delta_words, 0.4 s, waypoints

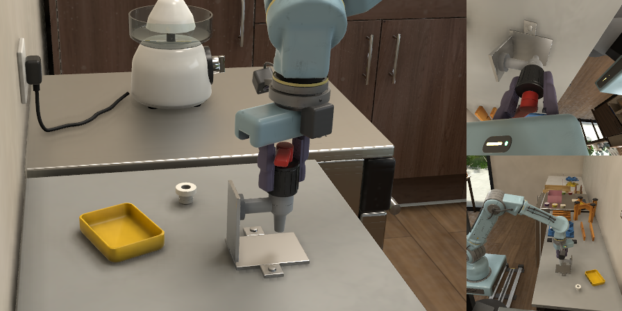R 82 391 836, 0 100 0, 80 0 59, 36. Camera 495, 1 41 91, 100 -3 0

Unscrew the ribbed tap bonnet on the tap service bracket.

R left 10 up 1 away 9 ccw 40 close 36
